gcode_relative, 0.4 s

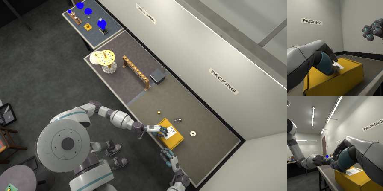R 481 -246 200, -33 87 -37, 48 49 73, 21, tips 22 37 153, 30 78 155, 6 78 154. L 577 -118 111, 46 -61 -64, -79 4 -61, 16, tips 23 -40 153, 30 -76 155, 6 -77 154. Base. Camera 342 -249 1711, 15 32 -94, 88 -47 -2

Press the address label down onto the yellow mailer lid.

T1 G91 G1 X0.0 Y0.0 Z0.0 A0.0 B0.0 C0.0 S24.5
T1 M100 (thumb) 0.2 -2.8 -0.1
T1 M100 (index) 0.0 4.7 0.0
T1 M100 (middle) 0.0 3.9 0.0
T2 G91 G1 X-1.6 Y-0.1 Z11.1 A0.0 B0.0 C0.0 S30.8
T2 M100 (thumb) -1.2 3.7 -1.1
T2 M100 (index) 0.0 -3.8 -0.1
T2 M100 (middle) 0.0 -4.0 0.0
